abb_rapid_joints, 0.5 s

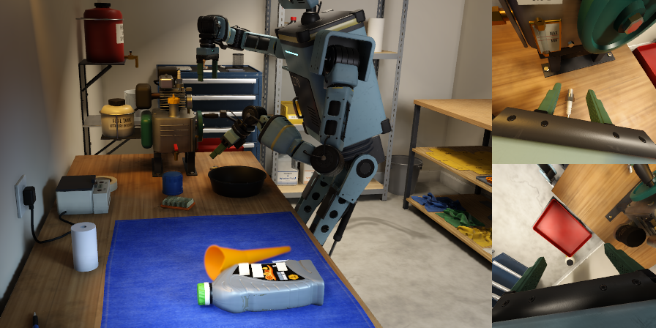R joints 116 51 -80 114 -80 102 -81, 432 -237 1087, 0 0 -100, 57 82 0, 110. L joints 27 23 -36 126 13 -75 17, 437 90 852, 59 -35 -73, -50 -87 1, 49. Torso joints 461. Base. Camera 685 1890 1353, -19 -94 -29, -98 19 2
T_ROB_R: MoveAbsJ [115.8,51.4,-80.3,114.0,-80.4,101.6,-81.1], vmax, fine, tool0;
T_ROB_R: g_MoveTo 110.0;
T_ROB_L: MoveAbsJ [27.4,22.9,-35.7,125.9,13.5,-74.5,16.9], vmax, fine, tool0;
T_ROB_L: g_MoveTo 48.6;
Set_torso [460.7];
Set_base [0.0,0.0,0.0];

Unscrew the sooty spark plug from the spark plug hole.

T_ROB_R: MoveAbsJ [125.1,43.5,-82.1,110.3,-72.6,103.6,-37.4], vmax, fine, tool0;
T_ROB_R: g_MoveTo 45.6;
T_ROB_L: MoveAbsJ [41.5,15.4,-37.8,115.9,22.7,-101.9,17.0], vmax, fine, tool0;
Set_base [0.0,0.2,0.0];
